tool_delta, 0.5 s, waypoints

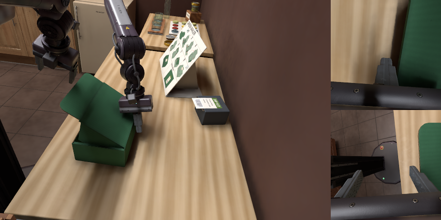R -310 372 643, -29 88 36, 94 34 -8, 89. L -35 551 608, 18 95 -26, -98 19 3, 0. Base. Camera 608, 6 60 80, 99 -11 0

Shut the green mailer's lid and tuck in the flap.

R496507518500501500500 L498501501501500500500 B500500500
